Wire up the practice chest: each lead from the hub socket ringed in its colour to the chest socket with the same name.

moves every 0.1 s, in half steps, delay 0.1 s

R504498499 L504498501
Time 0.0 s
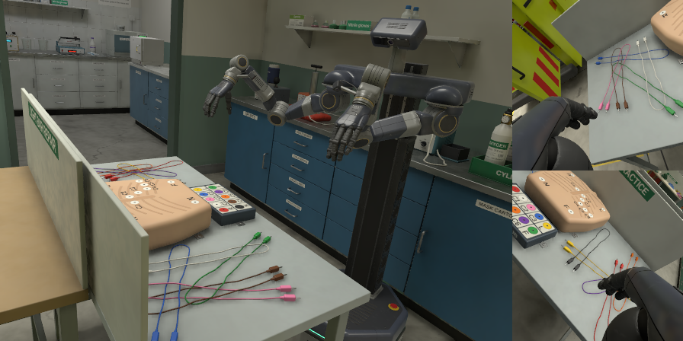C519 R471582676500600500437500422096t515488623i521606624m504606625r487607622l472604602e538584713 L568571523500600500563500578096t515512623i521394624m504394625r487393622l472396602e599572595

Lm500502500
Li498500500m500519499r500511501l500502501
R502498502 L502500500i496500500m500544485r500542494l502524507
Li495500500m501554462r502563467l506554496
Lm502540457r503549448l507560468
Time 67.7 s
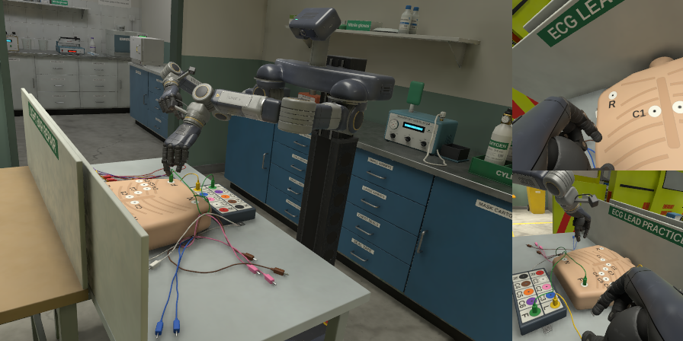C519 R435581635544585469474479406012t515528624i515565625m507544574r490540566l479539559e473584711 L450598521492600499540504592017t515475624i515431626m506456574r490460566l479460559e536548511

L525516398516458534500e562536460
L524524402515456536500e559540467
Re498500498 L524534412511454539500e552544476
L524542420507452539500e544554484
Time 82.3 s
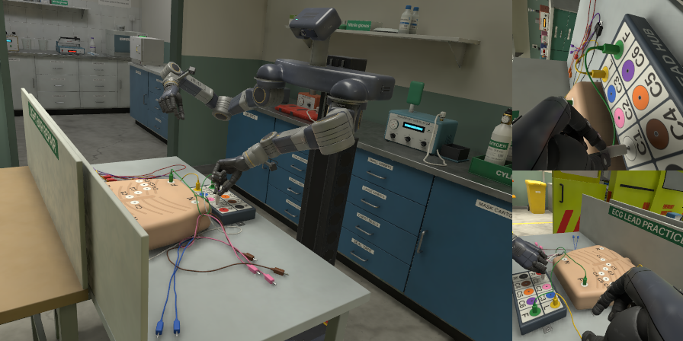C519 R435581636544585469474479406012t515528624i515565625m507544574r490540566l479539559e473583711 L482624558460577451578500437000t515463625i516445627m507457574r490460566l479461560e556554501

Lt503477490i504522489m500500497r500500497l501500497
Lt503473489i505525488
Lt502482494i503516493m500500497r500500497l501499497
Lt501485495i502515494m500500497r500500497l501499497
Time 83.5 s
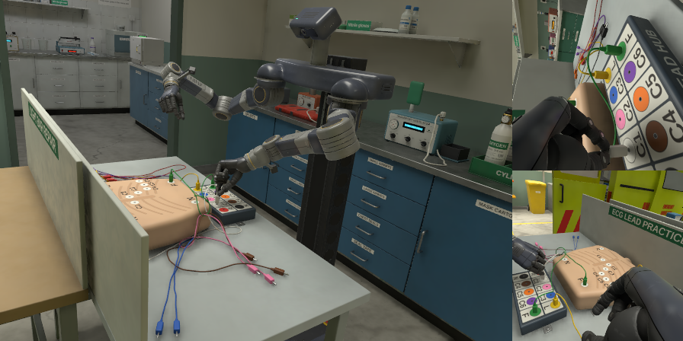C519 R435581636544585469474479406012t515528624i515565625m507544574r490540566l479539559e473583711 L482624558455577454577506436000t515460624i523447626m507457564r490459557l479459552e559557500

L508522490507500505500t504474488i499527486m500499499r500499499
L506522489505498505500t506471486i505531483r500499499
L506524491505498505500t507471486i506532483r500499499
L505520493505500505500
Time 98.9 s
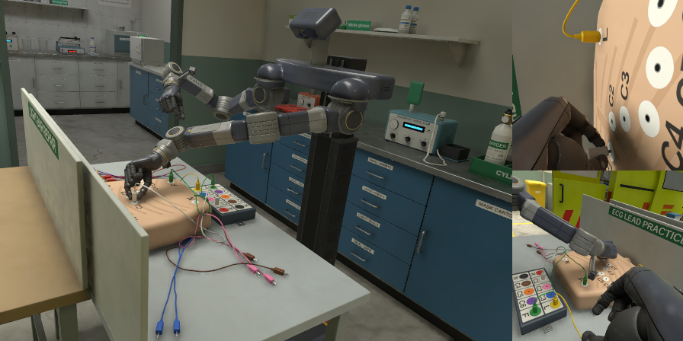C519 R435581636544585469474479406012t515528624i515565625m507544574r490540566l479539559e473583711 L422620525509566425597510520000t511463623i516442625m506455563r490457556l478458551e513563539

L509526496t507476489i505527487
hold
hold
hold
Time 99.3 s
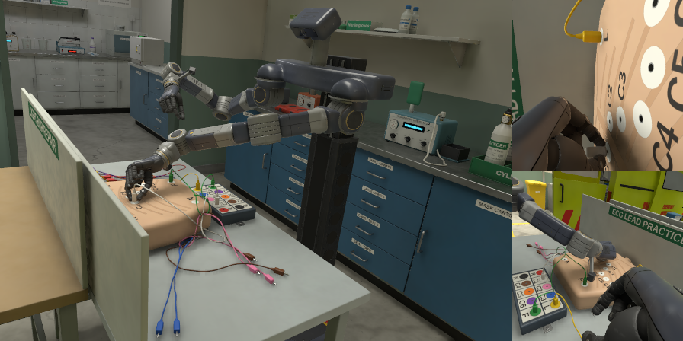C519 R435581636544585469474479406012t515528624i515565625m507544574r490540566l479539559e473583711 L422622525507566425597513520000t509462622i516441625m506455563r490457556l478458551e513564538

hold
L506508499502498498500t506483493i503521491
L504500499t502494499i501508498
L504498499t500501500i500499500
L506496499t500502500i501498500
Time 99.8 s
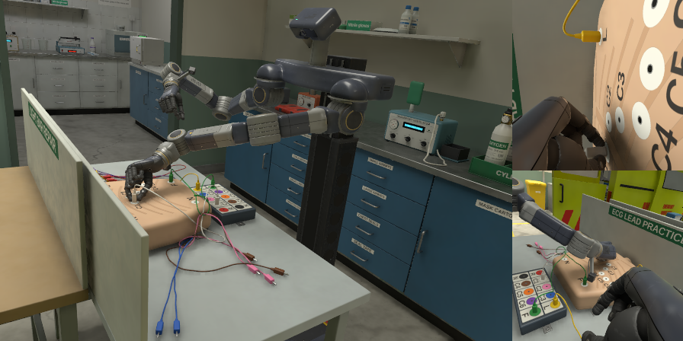C519 R435582635544585469474480406012t515528624i515565625m507544574r490540566l479539559e473583711 L422622525508567426597512521000t509463623i516441626m506455563r490457556l478458551e513564539

Lt500502500i500497500
L504494497t500504500i500497500
L502484498501500494500t503505501i499497500m500502503r500502504l500500503
L500472498504500487500t504505501m500501507r500501503l500501503
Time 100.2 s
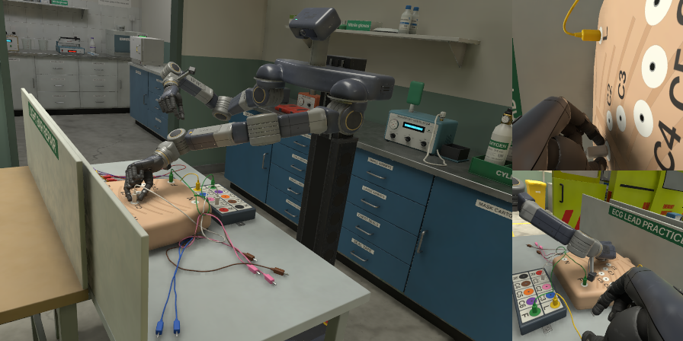C519 R435581635544585469474479406012t515528624i515565625m507544574r490540566l479539559e473583711 L423621525508567426597512521005t509465623i516437626m506455563r490457556l478458551e513564538

L498468498503500485500t504504501m500500505r500502506l501502506
L499470496503500485500t503503501m500500503r500501504l500501503
L501480496m500500502r500500504l500500503
L504492499m500500502r500500502l500500502
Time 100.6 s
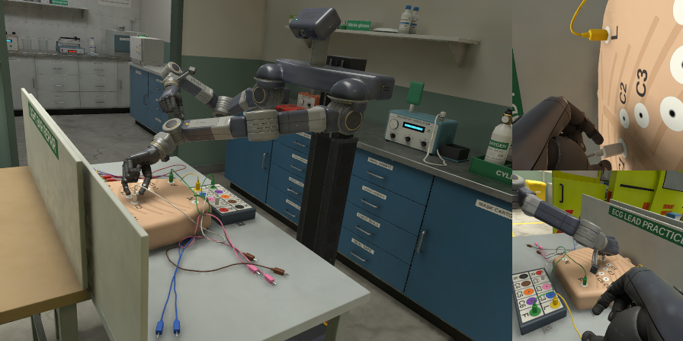C519 R435581636544585469474479406012t515528624i515565625m507544574r490540566l479539559e473583711 L422615524515567427598501522011t513471624i515435626m506456569r490459562l478460556e512561540

Lt501500500m500500502r500500502
Lt501496500i500506500m500500504r500501503l501501502
Lt500495500m500500504
L502498500t500496500i500507499
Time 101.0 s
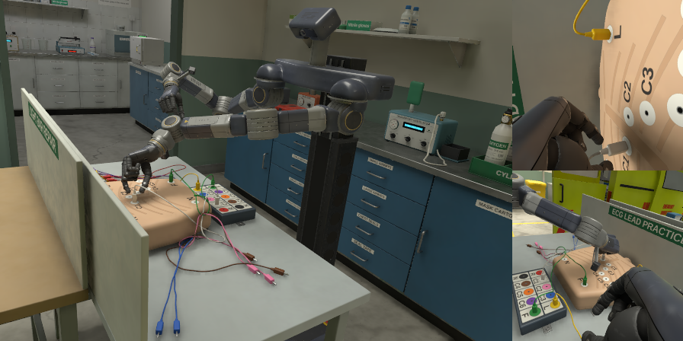C519 R435581635544585469474479406012t515528624i515565625m507544574r490540566l479539559e473583711 L422614524516567428598500522008t515470624i515437626m506457573r490460566l479461559e512560540

Lt500496500i501507499
Lt500496500i501506500
Lt500496500
Lt500496500i500499500
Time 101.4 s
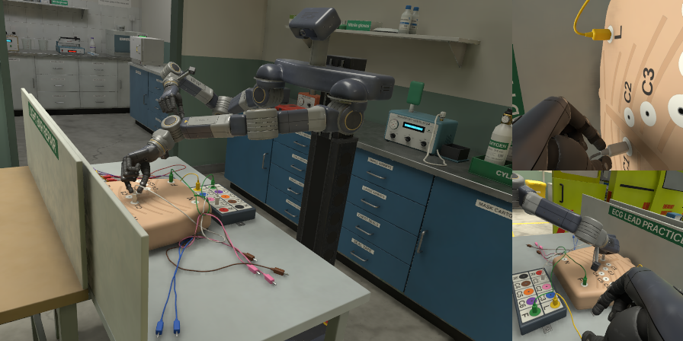C519 R435581636544585469474479406012t515528624i515565625m507544574r490540566l479539559e473583711 L422614524516567428598500522000t515465624i516444626m506457574r490460566l479461560e512560540

Lt500496500
Lt501496499i501507498
Lt502485494i503519493m500500497r500500497l500500498
Lt503475488i505528487
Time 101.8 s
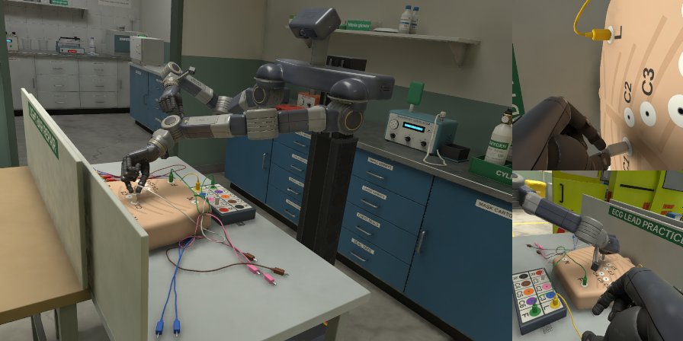C519 R435581636544585469474479406012t515528624i515565625m507544574r490540566l479539559e473583711 L422614524516567428598500522000t515462624i516444626m506457574r490460566l479461560e512560540

Lt503471486i506531484m500500497r500500497l501500497
Lt503474487i506528485m500500497r500500497
Lt503480490i505523487m500500497r500500497l501499497
Lt503479490i505525486m500500497r500500497
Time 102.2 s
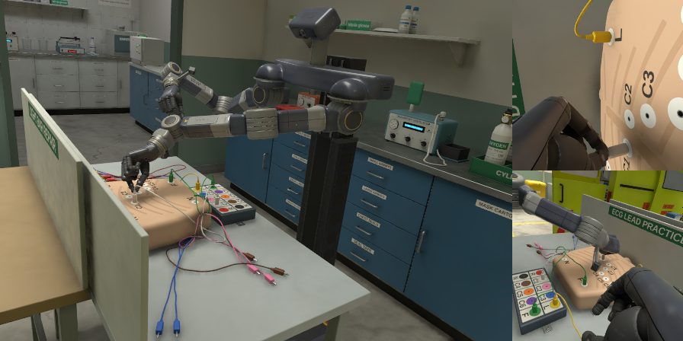C519 R435581636544585469474479406012t515528624i515565625m507544574r490540566l479539559e473583711 L422614525516567428598500521000t515456622i517450625m506456570r490460562l479461556e512560540

Lt504477489i506526485m500500497r500500497l500500498
Lt504476488i506527484m500500497r500499497l500500498
Lm500500497l500500498
L507504495499500504500m500500497r500499498l500499498
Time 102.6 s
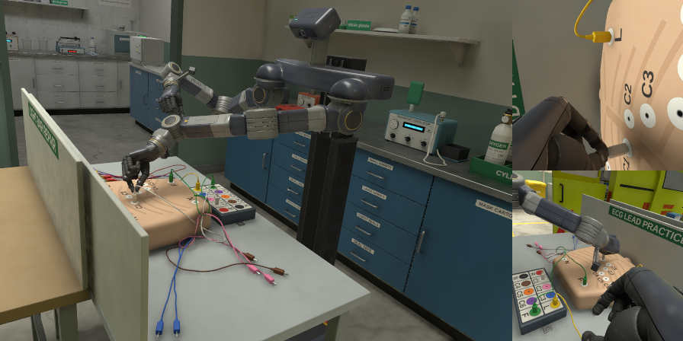C519 R435581636544585469474479406012t515528624i515565625m507544574r490540566l479539559e473583711 L422614525516567428598500521000t514457622i517450625m506456566r490460559l479460554e512560540

L509508494498500509500m500499498
L509510494498500509500m500499498r499499499l500499499e503498493
L509514494500500508500m500499499l500499499e503500493
L509516494500498508500t504479490i505525487r499499499
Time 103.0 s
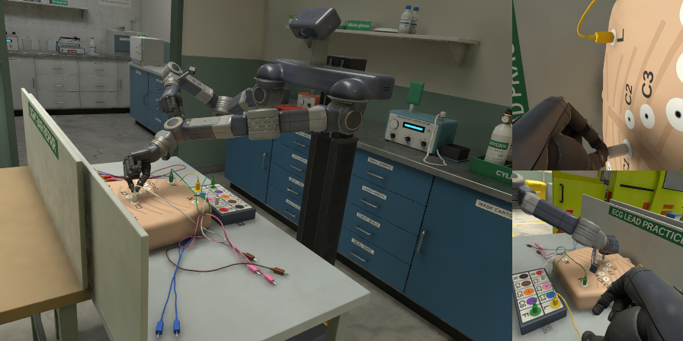C519 R435581636544585469474479406012t515528624i515565625m507544574r490540566l479539559e473583711 L422614525512567426598506521000t514457622i517449625m507456563r490459557l479459552e512560539

L509520494500498508500t504484493i504520490r500499500
L509522494500500508500t503489496i503515494m500500502l500500501
L509524494501500506500t503495499i502510497m500501503r500500502l501501502
L509526494501498506500t502498500i501506498m500501504r500501503l501501503
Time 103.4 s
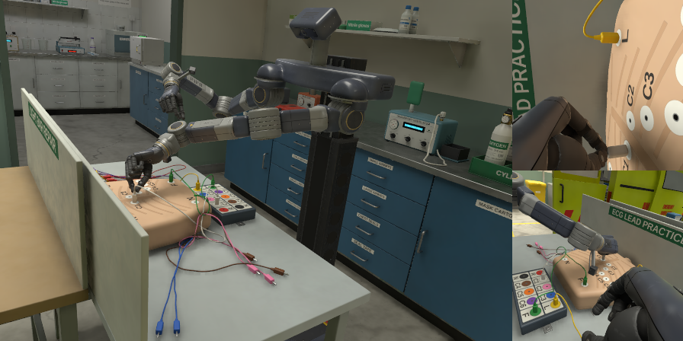C519 R435581636544585469474479406012t515528624i515565625m507544574r490540566l479539559e473583711 L422614525507566425597514520000t514457622i517449625m507455563r490458557l478459551e513560537

L511528494501498504500t502495499i501508497m500501504r500501503l501501503
Lt502493498i502509497r500501502
Lt502492497i502511496
L507526493504500497500t502491497i502513495
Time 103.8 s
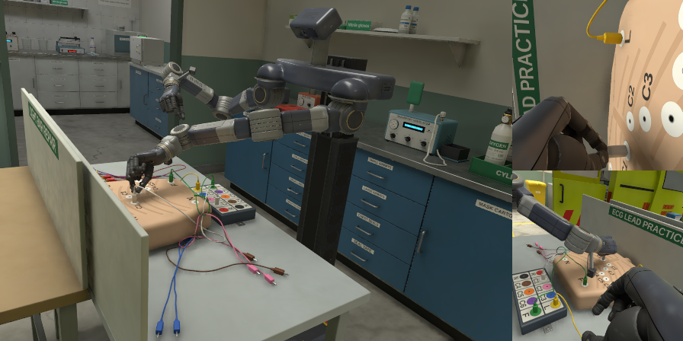C519 R435581636544585469474479406012t515528624i515565625m507544574r490540566l479539559e473583711 L423615525504565424596519520000t514458623i516448626m507457568r490459560l479460555e514561537

Lt502490497i502514495
L507524493
L507514493t502495498i502508497m500500501r500500501l500500501
L507504493t502505500i500495500m500500504r500500503l500500502
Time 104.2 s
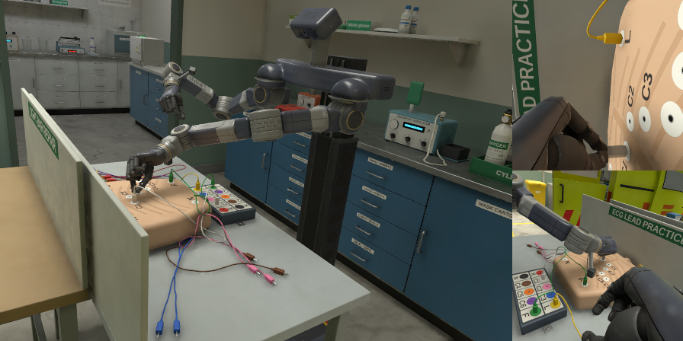C519 R435581636544585469474479406012t515528624i515565625m507544574r490540566l479539559e473583711 L423615526503565424596519520000t514458624i517449625m507457569r490459561l479460555e514561536

L507498493t502512501i498484501m500500505r500500504l500500503
L507496495t501511501i497480501m500500504
Li498483498r500500502l500500502
Li499494498r500500502
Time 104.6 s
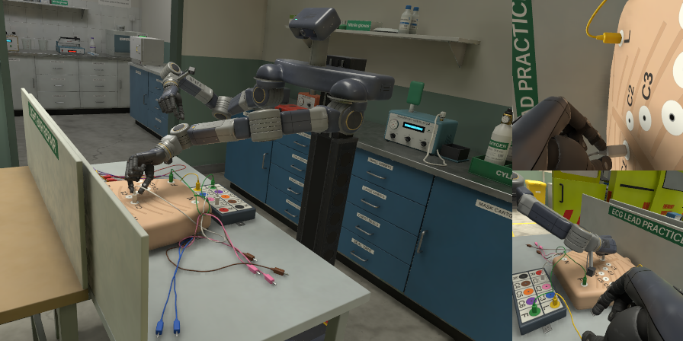C519 R435581635544585469474479406012t515528624i515565625m507544574r490540566l479539559e473583711 L423615525504566425596517521009t515470624i515435626m507457574r490459564l478460558e514560535

Li500501500
Ll500501501
L502498500i500503501
Li500502500
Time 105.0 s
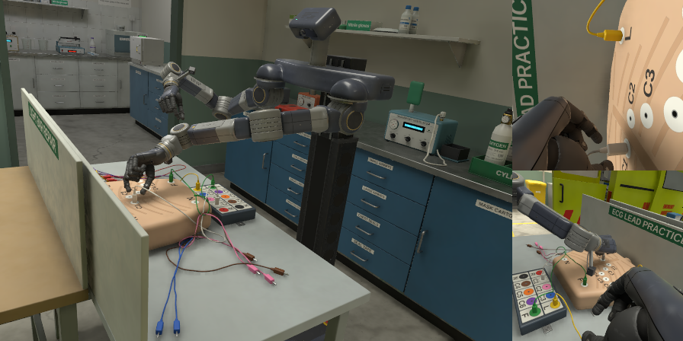C519 R435581636544585469474479406012t515528624i515565625m507544574r490540566l479539559e473583711 L423615525504566425596517521012t515471625i515433626m507457574r490459566l478461559e514560535

R503500495500502500500 L504496501l501500500
R504500479500506500500 L510480508502500502500
R507502460502512498500 L519464513507502503500
R508506435503520493500 L536452507519506505500
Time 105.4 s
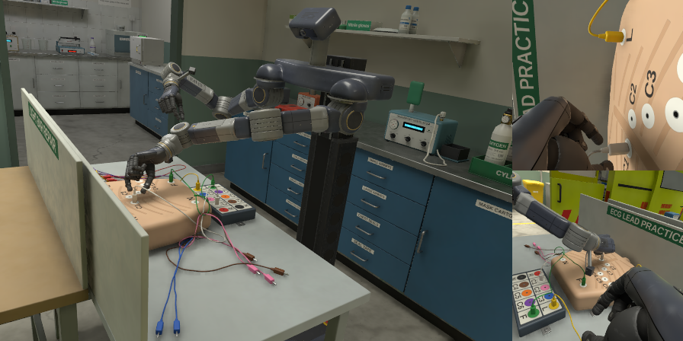C519 R435582633543584468471480407012t515528624i515565625m507544574r490540566l479539559e473584710 L424612526504567426596517520011t515472625i515435626m507457574r490459566l479461560e515558533

R508508415502526491500e490506488 L557448501532512506500e562458417
R511510394502530491500e482502481 L581448489540518509500e595460399
R512510382502534491500e475500474 L598452482546520508500e625472395
R513512375500534492500e465496464 L607456476548518507500e641488404
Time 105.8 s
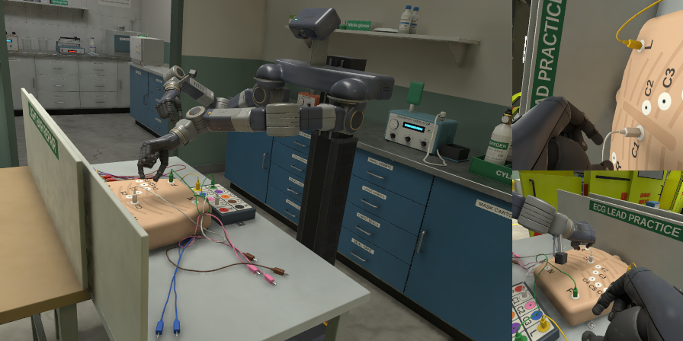C519 R436584612542582461451485414012t515528624i515565625m507544574r490540566l479539559e469585706 L437602526493583444597518514011t515472625i515435626m507457574r490459566l479461560e535550512

R511512376499532492500e457488455 L611458471546518508500e652500422
R509512374499530492500 L612464469544518506500e660508441
R511512374499528492500 L614468466542518504500e656514465
R510512372499528492500 L616472466539516503500e655522481
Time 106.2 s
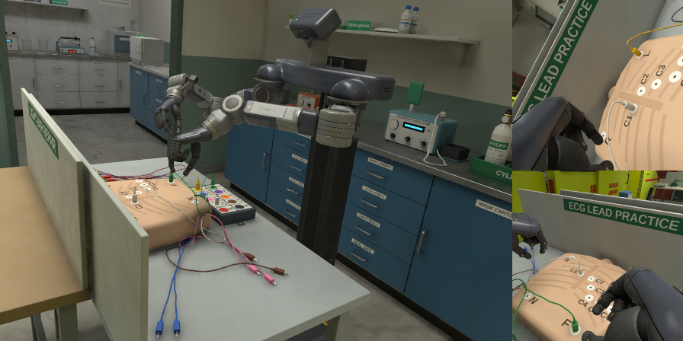C519 R437586588538580453434488426012t515528624i515565625m507544574r490540566l479539559e461582698 L457595522484595472598519508011t515472625i515435626m507457574r490459566l479461560e561550500

R510512372499528492500 L615472464537516503500
R510512372497528494500 L617474462537516503500
R511516374497528494500 L617478462537514501500
R509514374497530493500 L615476462535514500500
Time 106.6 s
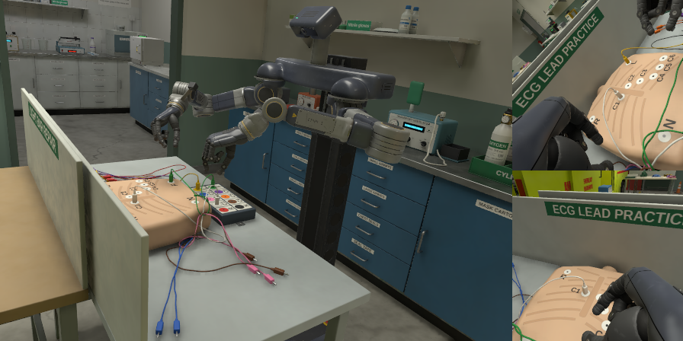C519 R439589556532577444418492443012t515528624i515565625m507544574r490540566l479539559e449577672 L485589514480598505598520501011t515472625i515435626m507457574r490459566l479461560e600560501

R507514377497532493500e490498370 L615478462536516499500
R508512378497534493500e502494367 L613480462538518499500
R508510382495536493500e515494373 L607480466538518499500
R509510399495534493500 L592482470535516500500
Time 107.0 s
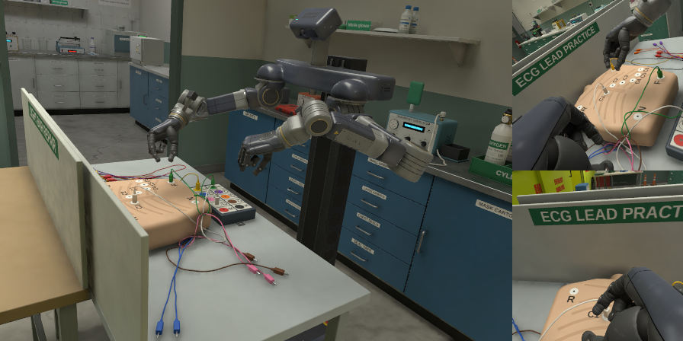C519 R441592532524574437408496460012t515528624i515565625m507544574r490540566l479539559e448577651 L507585507482594529598520496011t515472625i515435626m507457574r490459566l479461560e612569507

R507508419495528495500 L575486476530514498500
R503504440495520497500 L556490483520510498500e507502505
R501504461498512498500 L539492491510504498500e509496504
R499502482 L520496498504502499500e504496501
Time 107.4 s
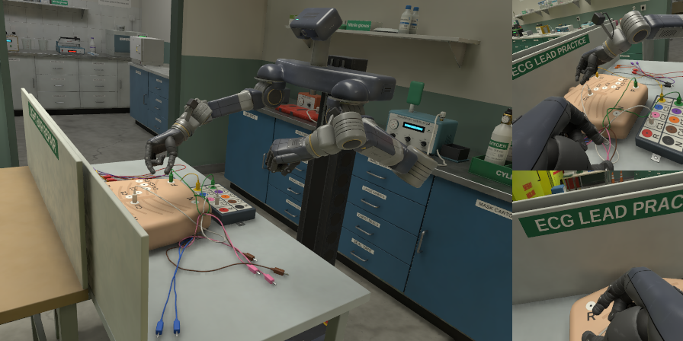C519 R442594511514571431402500480012t515528624i515565625m507544574r490540566l479539559e455575628 L525581502487585550597521491011t515472625i515435626m507457574r490459566l479461560e617572510

L506498501
hold
R501498504
hold
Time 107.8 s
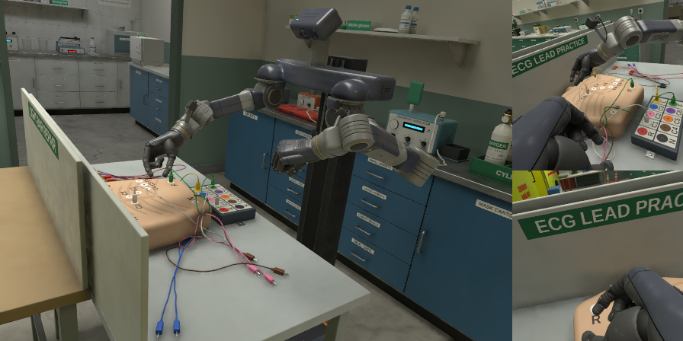C519 R442594509513571430402500481012t515528624i515565625m507544574r490540566l479539559e455575627 L526581501487585551597521490011t515472625i515435626m507457574r490459566l479461560e617572510

hold
L499498504
R499498504 L497498507
hold
hold
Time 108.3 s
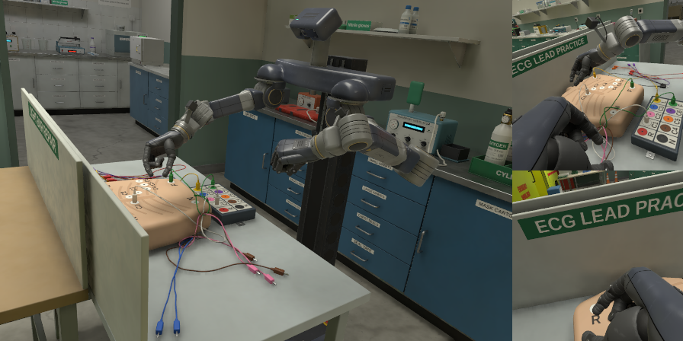C519 R442594510513571430402500481012t515528624i515565625m507544574r490540566l479539559e455575628 L526581502487585551597521490011t515472625i515435626m507457574r490459566l479461560e617572510

R501498504
hold
B500502500
B502508500
B504517500
B505526500
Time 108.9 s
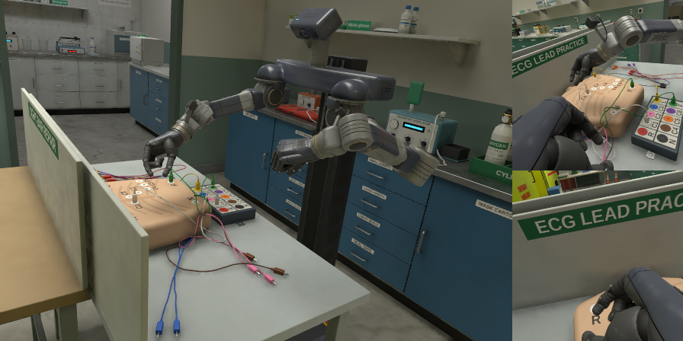C519 R442594508513570430402500481012t515528624i515565625m507544574r490540566l479539559e456575624 L527581501487585551597521490011t515472625i515435626m507457574r490459566l479461560e619572507

B506534500
B508541500
B510548500
B511553501
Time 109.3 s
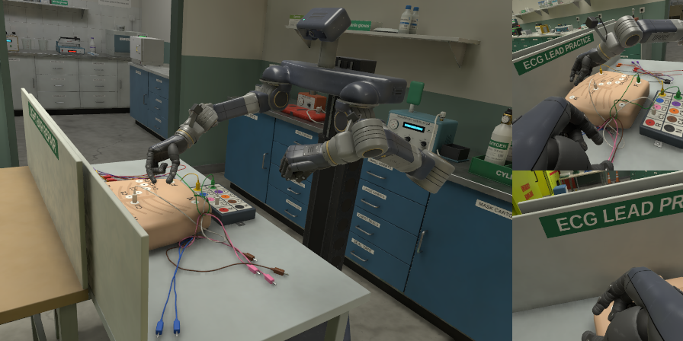C519 R448594495513570430402500481012t515528624i515565625m507544574r490540566l479539559e461575613 L532581488487585551597521490011t515472625i515435626m507457574r490459566l479461560e623572496

B511557501
B512559500
B512561500
B512561500
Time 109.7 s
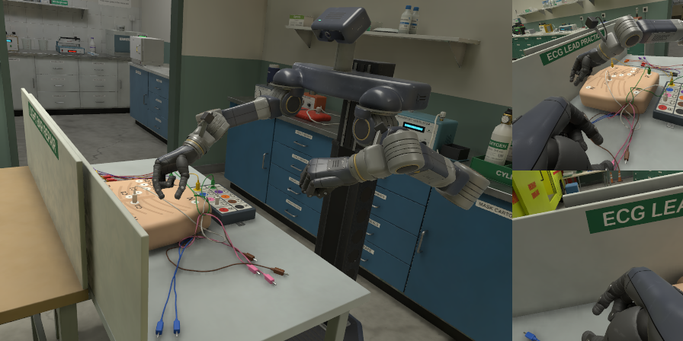C519 R459594469513571430402500481012t515528624i515565625m507544574r490540566l479539559e474575583 L543581461487585551597521490011t515472625i515435626m507457574r490459566l479461560e636572466

B512559500
B511556500
B510552501
B509547501
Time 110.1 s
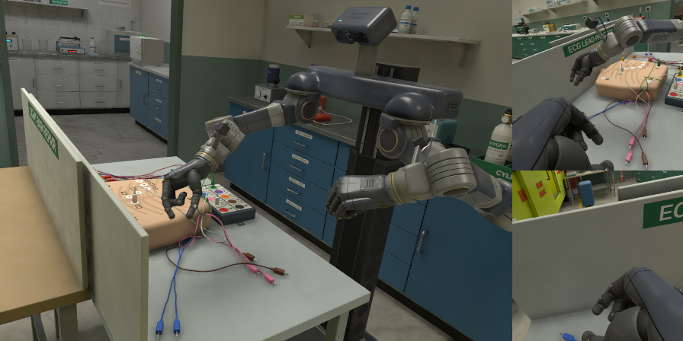C519 R470594444513571431402500481012t515528624i515565625m507544574r490540566l479539559e484575560 L554581436487585551597521490011t515472625i515435626m507457574r490459566l479461560e646572443

R501498506 B508540500
B507532500
B505524500
B503515500
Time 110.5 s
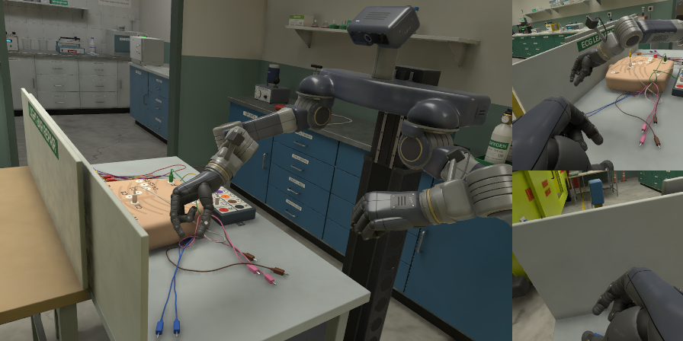C519 R477594428513571431402499481012t515528624i515565625m507544574r490540566l479539559e490576546 L561581421487585551597521491011t515472625i515435626m507457574r490459566l479461560e652572429

B501507500
hold
hold
hold
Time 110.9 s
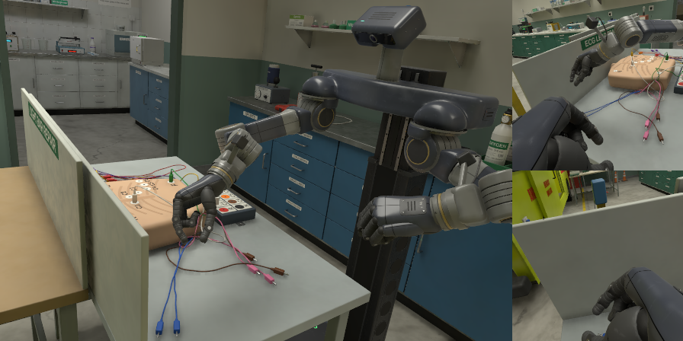C519 R478594426513571430402500481012t515528624i515565625m507544574r490540566l479539559e490576545 L562581419487585551597521491011t515472625i515435626m507457574r490459566l479461560e653572427

hold
hold
hold
hold
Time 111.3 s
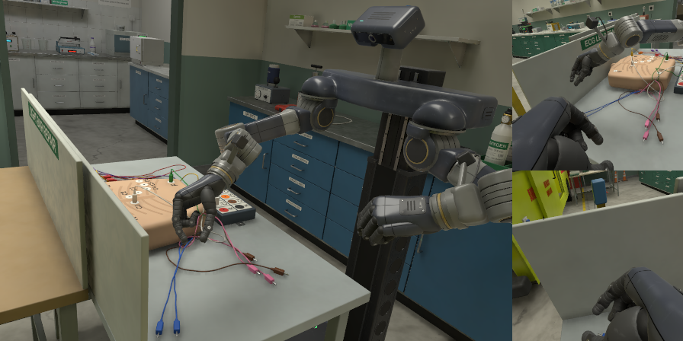C519 R478594426513571431402500481012t515528624i515565625m507544574r490540566l479539559e491575544 L562581418487585551597521491011t515472625i515435626m507457574r490459566l479461560e653572427

hold
R495518507
R490542510
R482566514
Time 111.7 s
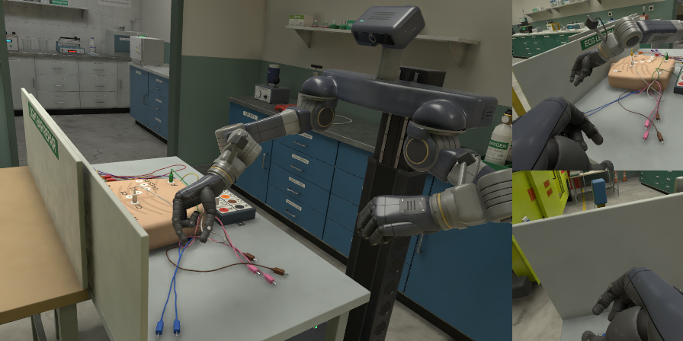C519 R477596427513571430402500481012t515528624i515565625m507544574r490540566l479539559e491576545 L562581419487585551597521491011t515472625i515435626m507457574r490459566l479461560e653572427

R479582516e506538519
R478600514e511542516
R479610510e518544509
R486604503e522540496
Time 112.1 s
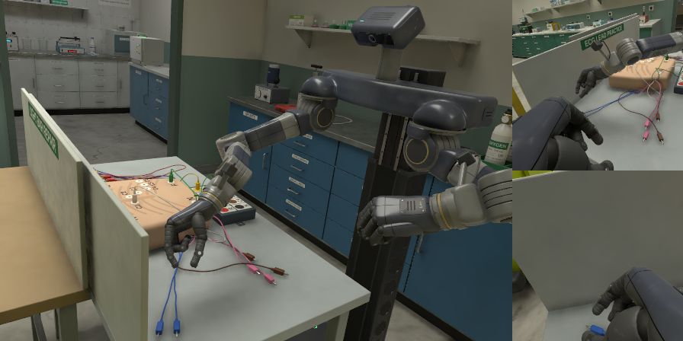C519 R472617429513571431402500481012t515528624i515565625m507544574r490540566l479539559e493587549 L562581419487585551597521491011t515472625i515435626m507457574r490459566l479461560e653572427

R493586495e522530488
R499562492
R502540491
R501518496
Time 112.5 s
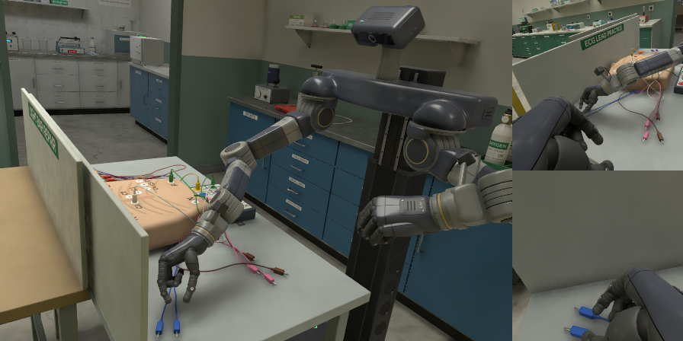C519 R471634428514571431402500480012t515528624i515565625m507544574r490540566l479539559e497593546 L562581418487585551597521491011t515472625i515435626m507457574r490459566l479461560e653572427

hold
R501498504
hold
R500500502
R503506495500500498500
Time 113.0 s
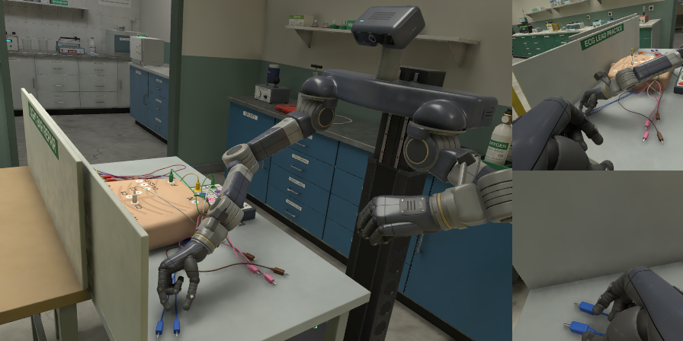C519 R471636427513571430402500481012t515528624i515565625m507544574r490540566l479539559e498593546 L562581419487585551597521491011t515472625i515435626m507457574r490459566l479461560e653572427

R506514489
R505520485
R505522483
R505518485
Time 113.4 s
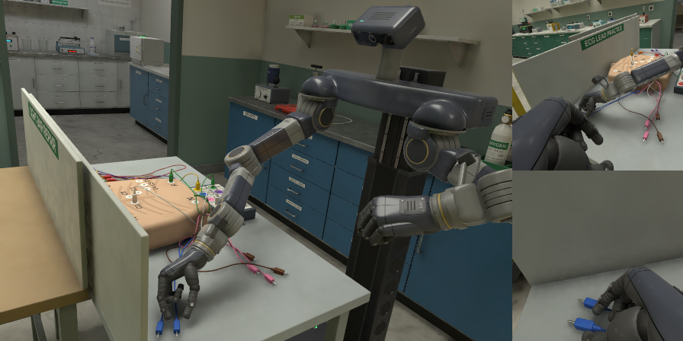C519 R472640424514571431402500480012t515528624i515565625m507544574r490540566l479539559e500593543 L562581419487585551597521491011t515472625i515435626m507457574r490459566l479461560e653572427

R504512491
R502506498
hold
hold
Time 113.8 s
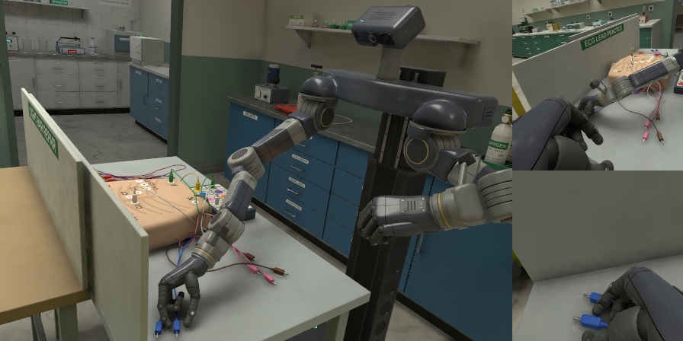C519 R472642422514570430402500480011t515528624i515565625m507544574r490540566l479539559e502593539 L562581419487585551597521491011t515472625i515435626m507457574r490459566l479461560e653572427

Rt500503500i500497500
Rt500504500
Ri500497500
Rt499504500i500496500
Rt499504500
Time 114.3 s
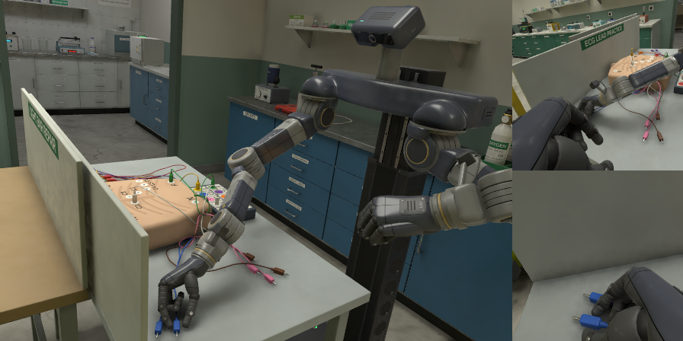C519 R472642422514570430402500481007t516531624i515562625m507544574r490540566l479539559e502593539 L562581419487585551597521491011t515472625i515435626m507457574r490459566l479461560e653572427

Rt499504500i500496500
Rt499504500i501496500
Rt500504499i501496499
Rt500513495i502487495m500500498r500501498l500500498
